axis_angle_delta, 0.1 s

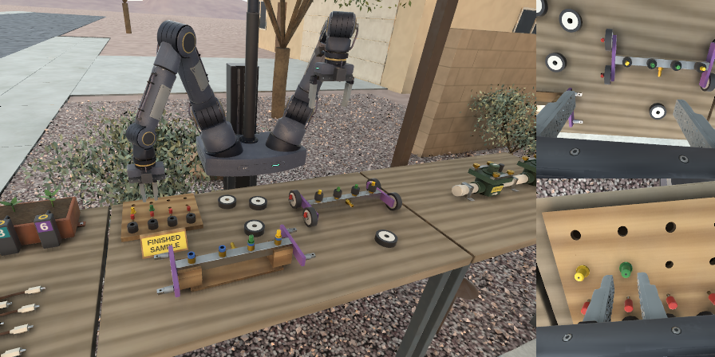R 301 -454 70, 0 0 -100, -2 100 0, 26. L 430 113 408, 0 0 -100, 0 100 0, 110. Base. Camera 1260 -419 641, -82 34 -47, 35 93 6

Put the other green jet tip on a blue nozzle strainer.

right position: 0.0 0.1 -0.9
left position: 0.0 0.0 0.0; rotation: -0.51 -0.86 -0.01 0.1
base: 0.0 0.0 0.0
